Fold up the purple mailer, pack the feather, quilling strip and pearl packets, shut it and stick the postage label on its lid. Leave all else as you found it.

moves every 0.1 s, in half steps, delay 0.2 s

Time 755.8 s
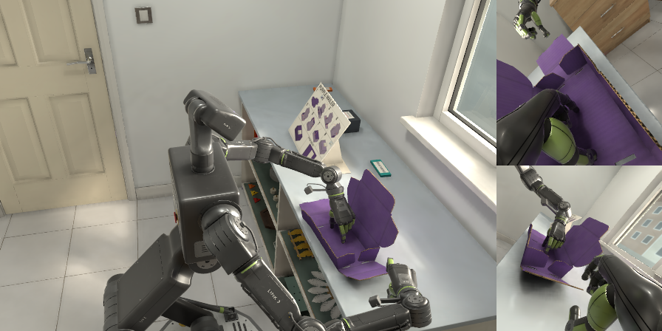C534 R610760475505585553507447584030t516516607i516577608m506544574r490540566l478539560e538740414 L586781552507600503468500595046t516495625i515412625m506457574r490459566l479460559e513729612

Rt502491513i500513515m499504523r500499515l501498506
Rt499481516i502522515m498526543r498512541l501502528
Rt499476511i504519509m498551543r497545552l497527546
Rt498482503i505509502m499556524r497559537l492556537
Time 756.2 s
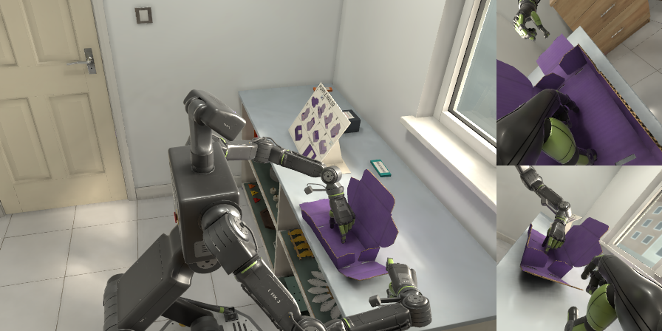C534 R610759475505585553507447584036t517513613i516584616m506543583r490539571l479538562e538740414 L586781552507600503468500595046t516495625i515412625m506457574r490459566l479460559e513729612

Rt499492500i503505500m500532506r500551512l492556514
Rt499497499m500516499r501522500l498533497
Rr500511498l501513495 Li500499501
Rl500508496 L492508502
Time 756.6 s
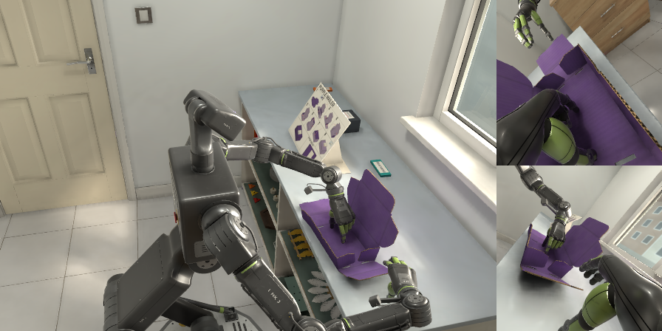C534 R610759475505585553507447584096t515489623i521604625m504600626r487596624l472588609e538740414 L586781552507600503468500595046t516495625i515412625m506457574r490459566l479460559e513729612

L486478499t503496500
L479442495
L478402496t499502500
R493492508497498499500t500502501i500499500m500498500r500498500l500499500 L471396502496494502500t497504500i500501499e493454529
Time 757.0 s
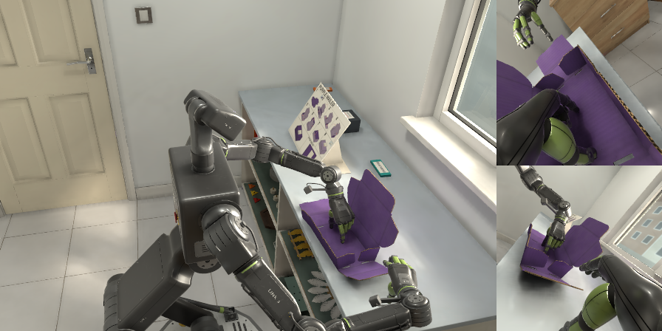C534 R610760475504585553507447584096t515488623i521604625m504606625r487606622l472603603e538740414 L585780552506600502468500595043t518492625i515411626m506457574r490459566l479460559e513729613

R483474543489492497500 L459426525483476511500t497504500
R474456578479486495500t500505501i500499500m500499500r500496500l500498501 L448462546470456521500t498500500i500502500
R470448591477484494500t500508502m500499500 L441478559465448523500t499495500i500503500r500500499
R470452591476486493500t500504500i500500499m500494500r500496500 L439482560463448524500t500487499i501510500m500500497r500500497l500500498
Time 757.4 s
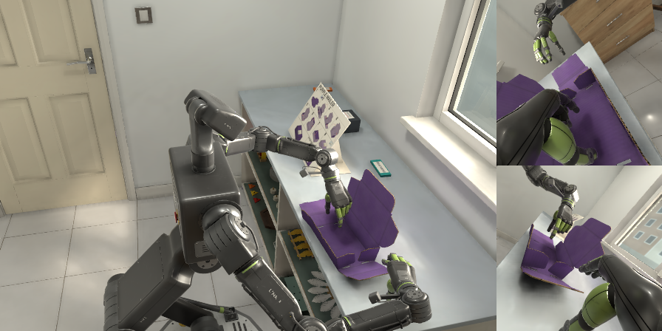C534 R609758478504586550504450586096t515489623i521600626m504605625r487605622l472602603e538739414 L578761552504600498461504592045t516494625i515412625m506457574r490459566l479460559e509721620

R469464590476486493500t500501500 L439490556464448526500t500497500i500504500m500500499r500501500l500501500
R468478588477484494500t500502500m500494501r500496500 L440500553466448525500t500491499i500510499m500500497r500500498l500500498
R468496588477484494500t500502500i501504498m500497500 L438512554465448523500t499505500i499496500m500500502r500500502l500500501
R470514587477484494500t500504500i501499498m500496500r500495500l501494503 L439524556465448523500e390476532
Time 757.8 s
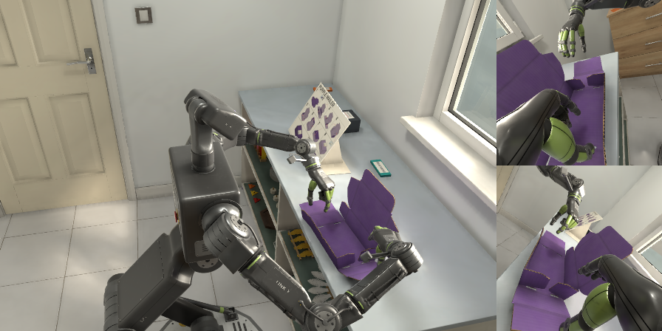C534 R602749498503594533492467594088t515495624i520595627m504600625r487600622l472601604e547734421 L565757564492595469426515566033t516486624i516419626m506457573r490460564l478461558e487722634

R468528588478484493500t500512502i500502500r500497500l501495503 L439534556466448525500t500507500
R467540586478484493500t500504500i500503498m500495500r500496500l500501500 L438544554466448525500t500501500i500501500
R469546585477484492500i500501498r500497500l500497501 L434548551465448523500i500502500l501500501
R474548578478486493500t500495499i500497499m500499500r500499500e516492571 L441544546468454522500
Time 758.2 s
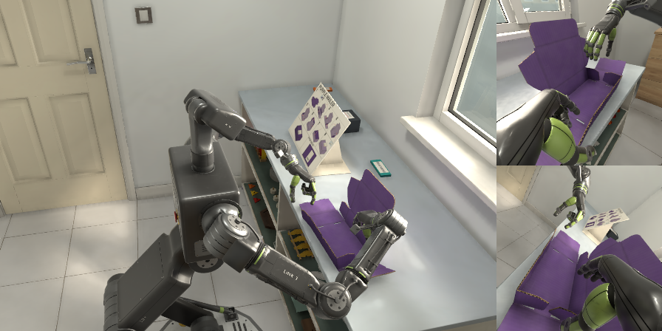C534 R596752517504599516480485597080t515500625i521595627m504595625r487595622l472597606e554732436 L552762575494581442405512527039t515490624i515415626m506457574r490460566l478461559e463717641

R483556543t501515500i500496501m500495500r500499500l500497501e503506544 L465526528482472512500
R494564510497498499500t500501500i500499499m500499500e489524513
R498570496t500498499i500500499m500501500e484532500
R498564496i500502498l499503499e487528500
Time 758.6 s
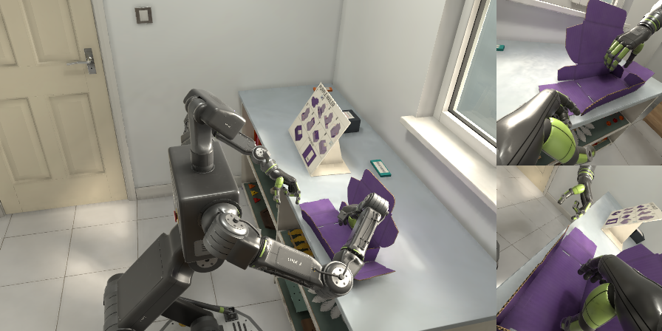C534 R591763533506600502470500595074t515504625i521595627m504591625r487593622l473591608e557732450 L541770585505566425400500494038t515489624i515417626m506457574r490460566l479461560e448710642

R499550498i500499499m500501500
R497536499i500497500
R497530499
R498524496
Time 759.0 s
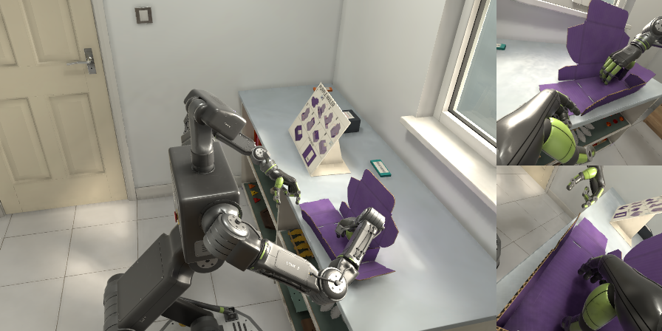C534 R591778532506600501470500595076t515502624i521594625m504592625r487592622l473592608e554738451 L541770584505566425400500494038t515489624i515417626m506457574r490460566l479461560e448711642

hold
R499514494
R500514496497500499500
hold
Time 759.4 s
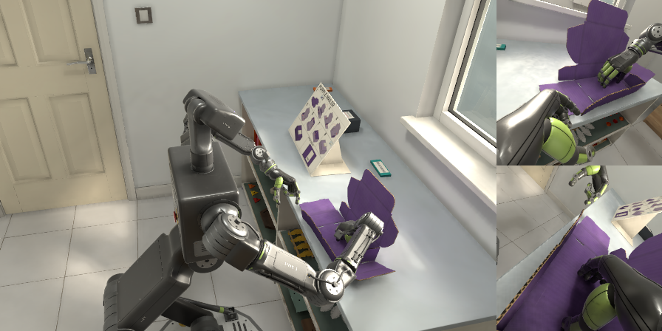C534 R590781533506600503470499595074t515502624i521592625m504592625r487592622l473592608e553740451 L541770584505567425400500494038t515489624i515417626m506457574r490460566l479461560e448711642

hold
Rt500499501
L500496496
Ri501501500
hold
Ri501500500 L501500497501500502500
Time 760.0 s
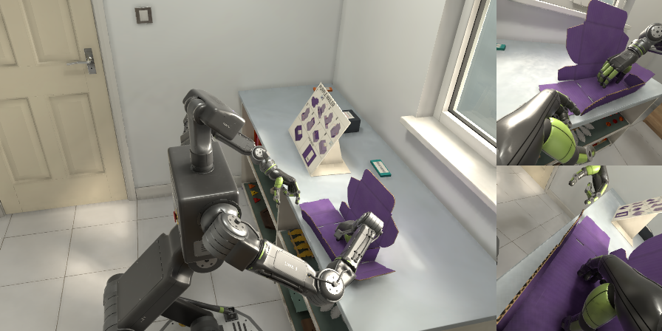C534 R590781533507600503470499595074t515502625i521591625m504592625r487592622l473592608e553739451 L540770584505567425400501494038t515489624i515417626m506457574r490460566l479461560e448711642

Rt500504500i500497500m500498500
Rt500509500i500495500m500497500 Li500501500
Rt500511500i500494501m500497500 L502500495t500497500i500503500r500500499
Rt500509500i500495501 L504506486t501491499i501508499m500500498r500500498l500500498
